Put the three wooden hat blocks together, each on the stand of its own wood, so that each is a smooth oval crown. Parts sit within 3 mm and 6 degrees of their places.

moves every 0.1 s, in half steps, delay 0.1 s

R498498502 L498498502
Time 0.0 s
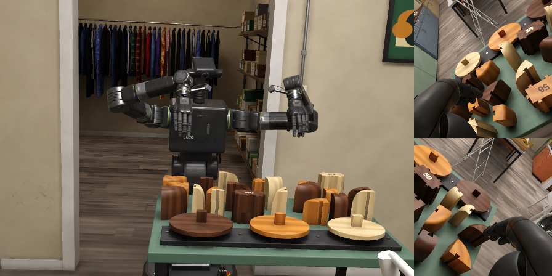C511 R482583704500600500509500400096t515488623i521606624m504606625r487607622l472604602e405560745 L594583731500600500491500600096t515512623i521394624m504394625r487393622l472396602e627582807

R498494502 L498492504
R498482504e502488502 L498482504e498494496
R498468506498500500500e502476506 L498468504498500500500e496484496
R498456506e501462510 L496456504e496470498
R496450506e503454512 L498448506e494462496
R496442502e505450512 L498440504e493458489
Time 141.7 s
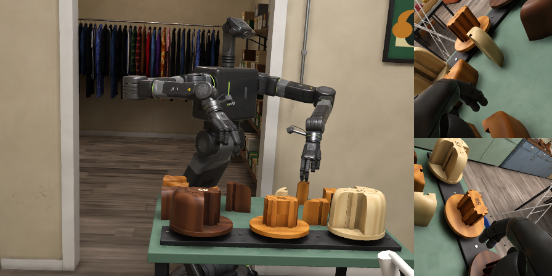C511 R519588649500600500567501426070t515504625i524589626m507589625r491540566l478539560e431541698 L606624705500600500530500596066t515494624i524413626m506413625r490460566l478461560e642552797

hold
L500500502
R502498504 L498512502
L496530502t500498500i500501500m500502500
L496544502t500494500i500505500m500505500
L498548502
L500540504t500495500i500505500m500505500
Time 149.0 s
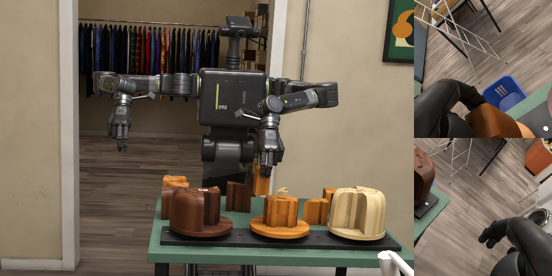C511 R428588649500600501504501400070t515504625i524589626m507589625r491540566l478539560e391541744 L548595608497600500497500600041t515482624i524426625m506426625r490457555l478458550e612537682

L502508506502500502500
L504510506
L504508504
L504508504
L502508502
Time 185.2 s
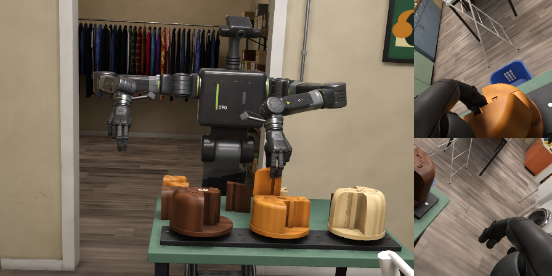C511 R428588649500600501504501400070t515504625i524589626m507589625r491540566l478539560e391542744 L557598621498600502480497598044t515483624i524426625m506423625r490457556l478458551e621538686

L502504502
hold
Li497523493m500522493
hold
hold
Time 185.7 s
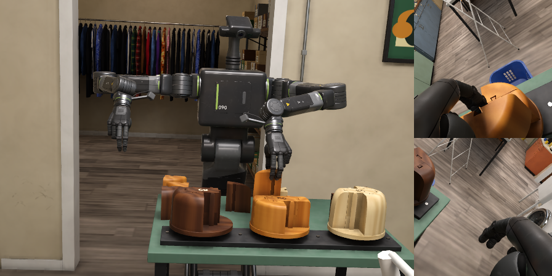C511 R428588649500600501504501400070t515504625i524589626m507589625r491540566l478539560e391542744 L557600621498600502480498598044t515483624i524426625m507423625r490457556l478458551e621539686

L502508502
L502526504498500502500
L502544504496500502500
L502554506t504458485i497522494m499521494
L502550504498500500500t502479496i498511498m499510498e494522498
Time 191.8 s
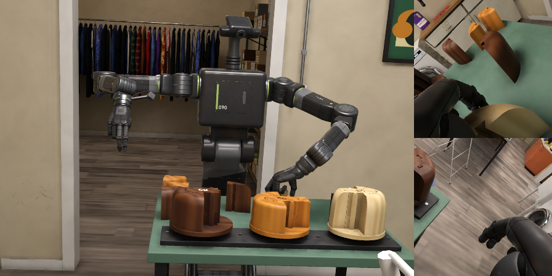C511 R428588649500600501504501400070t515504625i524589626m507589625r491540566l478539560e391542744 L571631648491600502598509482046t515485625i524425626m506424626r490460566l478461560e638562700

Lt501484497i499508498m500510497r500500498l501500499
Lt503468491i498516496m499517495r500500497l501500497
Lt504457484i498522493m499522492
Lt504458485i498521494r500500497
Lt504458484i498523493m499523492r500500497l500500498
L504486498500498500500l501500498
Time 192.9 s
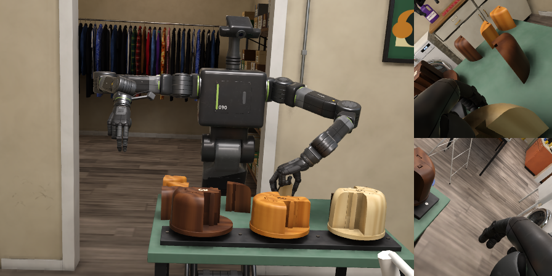C511 R428588649500600501504501400070t515504625i524589626m507589625r491540566l478539560e391542744 L575621644491600501599509494041t516482624i524427625m505426625r490460559l479460554e642557703

L549406461500458502500t503458484l500499498
L547412461500460500500
L547416461500460500500r499499499
L549418459500458500500
L549422461500458500500
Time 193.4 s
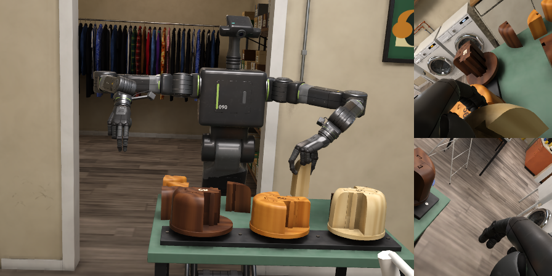C511 R428588649500600501504501400070t515504625i524589626m507589625r491540566l478539560e391541744 L586600635490600498596510525041t515482624i524427625m505426625r491459557l478459552e649546709

Re500502500 L549428461498458500500r500498499e511462515
L549436461498458500500e507464511
L549442461500458500500e505470510
L549450463500460500500e502476504
L547456461498460500500e500478502
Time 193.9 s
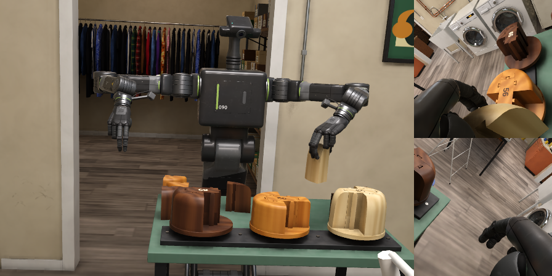C511 R429588649500600501504501400070t515504625i524589626m507589625r491540566l478539560e391541744 L599582624492599494579510561041t515482624i524427625m505426625r490457556l478459551e651538712

L547470461498458500500e500478504
L547480461498458500500
L547488463498460500500
L547494461498460500500
L547500461500458500500
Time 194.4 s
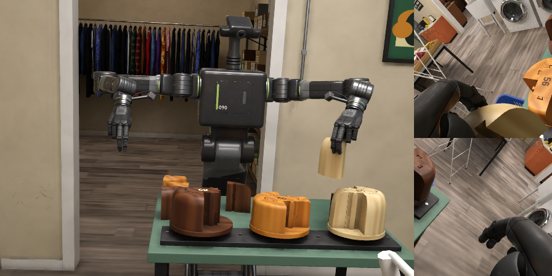C511 R429588649500600501504501400070t515504625i524589626m507589625r491540566l478539560e391542744 L611575614494599491552511585041t515482624i524427625m505426625r490457556l478459551e650533712

L547504461500458500500
L545508463498460500500
L545512465498462500500
L536520472498468500500
L525526482498478498500e491498489
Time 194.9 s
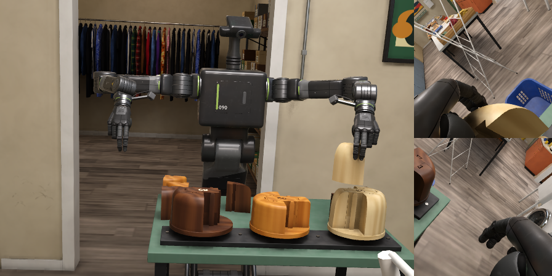C511 R429588649500600501504501400070t515504625i524589626m507589625r491540566l478539560e391542744 L622577604498599489520511597041t515482624i524427625m505426625r490457556l478459551e648532708

L515522491500488498500
L504508498
hold
hold
hold
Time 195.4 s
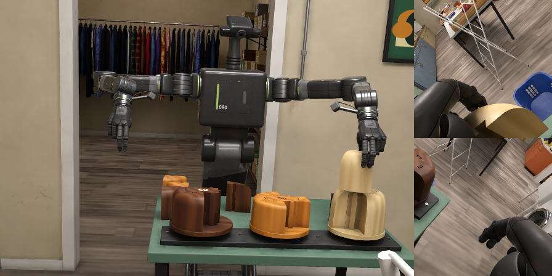C511 R429588649500600501504501400070t515504625i524589626m507589625r491540566l478539560e391542744 L626582601500599489509511599041t515482624i524427625m505426625r490457556l478459551e646532706

hold
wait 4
L500498502500500502500
L500504502500502504500t502458485m500523492
L498508502502502506500
L500508504502502506500
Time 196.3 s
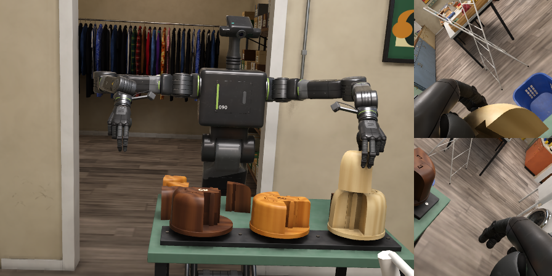C511 R429588649500600501504501400070t515504625i524589626m507589625r491540566l478539560e391542744 L626582601498599489510511599041t515482624i524427625m505426625r490457556l478459551e646533706

L500508504
L502508504
L500508502t505457484
L500504502
L500504502
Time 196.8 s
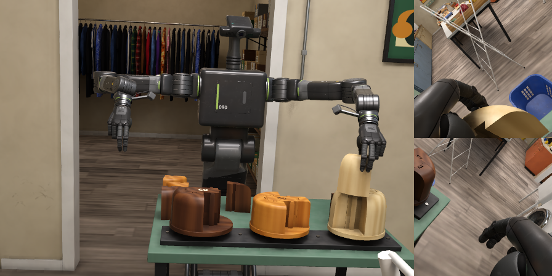C511 R429588649500600501504501400070t515504625i524589626m507589625r491540566l478539560e391542744 L626585601496599489510511599041t513482624i524427625m506425625r490457556l478459551e646534706

L500504502
L500508504
L502512504
L502498502t506458484
L504496502
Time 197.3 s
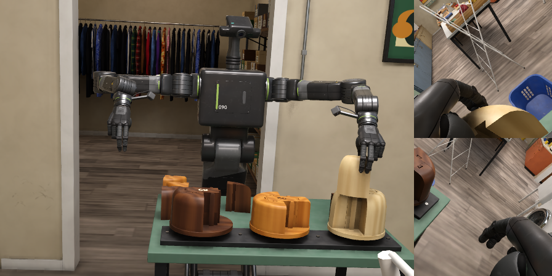C511 R428588650500600500504500400070t515504625i524589626m507589625r491540566l478539560e391541744 L625586601496599489511511599041t513482624i524427625m506425625r490457556l478459551e646535706

hold
hold
hold
hold
Lt506457484
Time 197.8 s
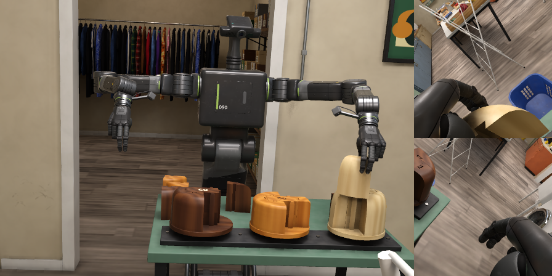C511 R429588649500600501504501400070t515504625i524589626m507589625r491540566l478539560e391542744 L625586601496599490510511599041t514482624i524427625m506425625r490457556l478459551e646535706

L502492502500498502500
L502488502500494502500
L502486502500494502500
L500492504
L500498504
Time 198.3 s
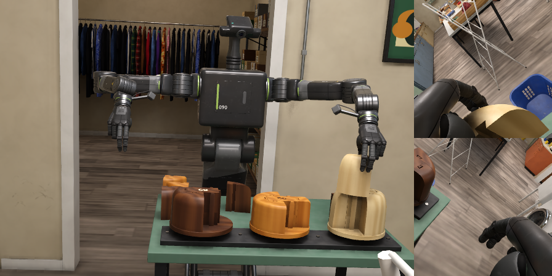C511 R429588649500600501504501400070t515504625i524589626m507589625r491540566l478539560e391541744 L626585601495599489508511599041t514482624i524427625m506426625r490457556l478459551e646534706

L500502504
L502504502
L502504502
L500504502
L500506502
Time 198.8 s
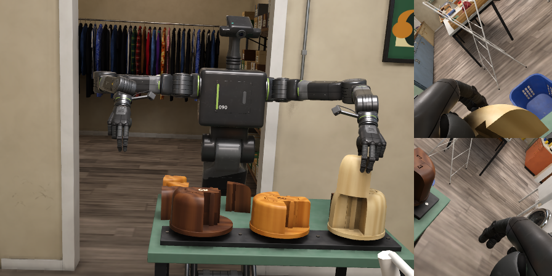C511 R429588649500600501504501400070t515504625i524589626m507589625r491540566l478539560e391542744 L626586601495599490507511599041t514482624i524427625m506426625r490457556l478459551e646535706

L500508504
L500506504
hold
L500498502
hold
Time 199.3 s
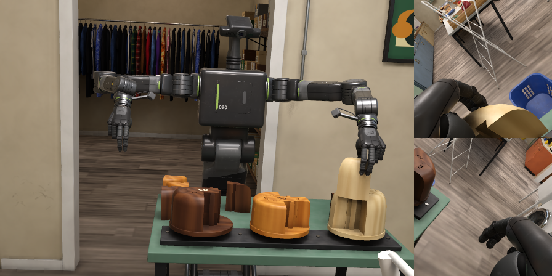C511 R429588649500600501504501400070t515504625i524589626m507589625r491540566l478539560e391542744 L625588601495599489507511599041t514482624i524427625m506426625r490457556l478459551e647536706

hold
L500510502
L500524502502500502500
L502544500504502502500
L502552498504502502500t507457484i497523494m500523491
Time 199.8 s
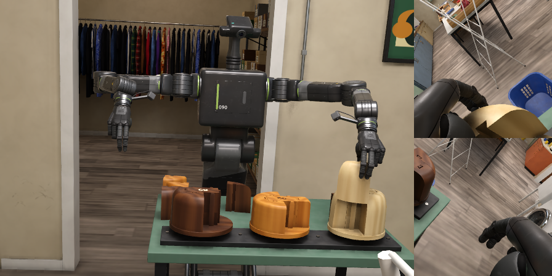C511 R429588649500600501504501400070t515504625i524589626m507589625r491540566l478539560e391541744 L625591601495599490507510599041t514482624i524427625m506426625r490457556l478459551e646537706

L502554500
L500546502t505467490i497517496m500518494
L500532502t501488499i499506499m499506499e496510496
L498520502t499500500i500499500m499500500e496506496
L500508502t499501500m499499500e496500494
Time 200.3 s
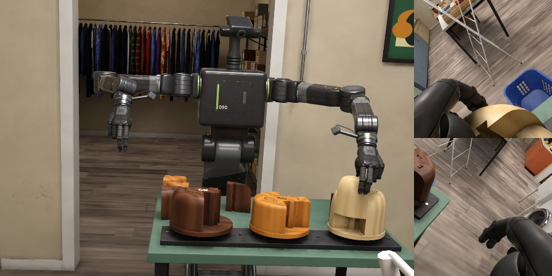C511 R429588649500600501504501400070t515504625i524589626m507589625r491540566l478539560e391542744 L626603600494599492508509599043t515484625i523427626m507426625r490457556l478459551e645542704

Lt500501500i500498500m500498500
Lt500501500i500498500m500498500
Lt500506500i500494500m500494500r500501501l500501501
Lt501509500i500489500m500489500r500501502l500501504
Lt501507500m500491500r500502506l500501503
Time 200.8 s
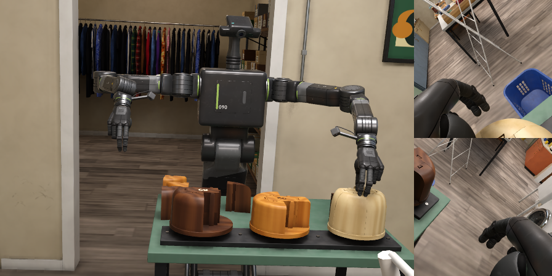C511 R428588649500600501504501400070t515504625i524589626m507589625r491540566l478539560e391541744 L626604600494599492508509599051t514488625i524422626m506421625r490457556l478459552e644542703

Lt501503500i500495500m500496500r500501504l501501506
Lr500503504
L501488508t500499500r500501505l501501504
L507472517500498498500l500500502
L517466539501494492500l500500501
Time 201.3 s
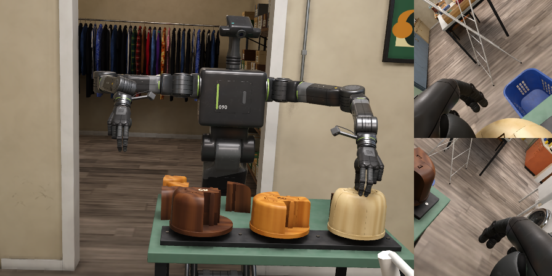C511 R428588649500600501504501400070t515504625i524589626m507589625r491540566l478539560e391541744 L626603601494599492508509599063t515492625i524415626m506415625r490460564l479461559e645542704

L529474570501488486500r500500502
L539488595503484480500t500496500i500504500m500504500r500500501
L543496603505484480500
L545498601505484480500t500496500
L545500603506482478500t500490499i500504499m500505499r500500499
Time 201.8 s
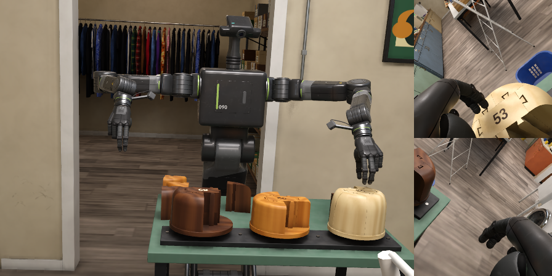C511 R429588650500600500504500400070t515504625i524589626m507589625r491540566l478539560e391541744 L634599620508599494498506600056t515489625i524418626m506418625r490460566l479461559e655536718

L543504601508482478500t500499500i500501500m500501500r500499500e531496572
L543512599510484479500
L543522599509484481500i500498500r500500501
L541532595509484481500i500499500
L538544587509486483500
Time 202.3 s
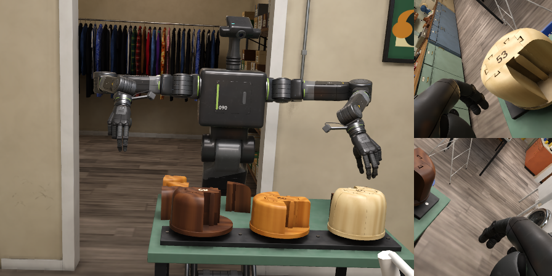C511 R429588650500600501504501400070t515504625i524589626m507589625r491540566l478539560e391542744 L644601643525597501486503599052t515487625i524420625m506419625r490459566l479461559e663537736

L533554573507488486500
L522554552505490490500
L512544527504494494500
L503528508
L500514500
